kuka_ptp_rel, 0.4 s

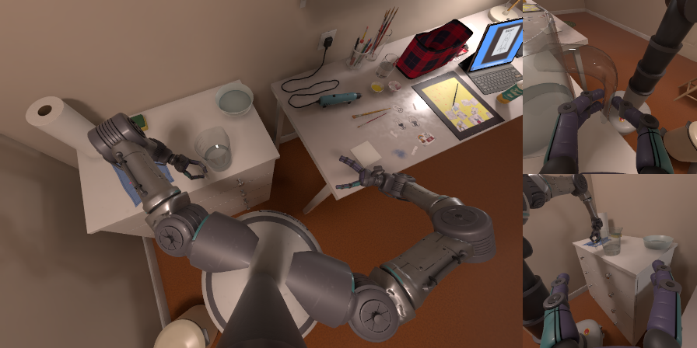R joints 102 41 28 81 36 -76 -49, 340 -126 983, -10 99 -7, 99 10 -2, 83, tips 0 -50 96, 8 49 97, -8 49 97. L joints 122 56 -24 91 27 -76 -77, 199 304 906, 1 -89 -45, -100 -1 0, 8, tips 0 8 96, 8 -11 97, -8 -13 96. Torso joints 359. Camera 33 20 1572, 34 13 -93, 36 -93 0

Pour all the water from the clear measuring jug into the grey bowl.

L: GRIP(0.0)
L: SET_thumb({thumb_x 0.0, thumb_y -17.6, thumb_z -12.4})
L: SET_index({index_x 0.0, index_y 15.3, index_z -8.2})
L: SET_middle({middle_x 0.0, middle_y 15.7, middle_z -6.5})
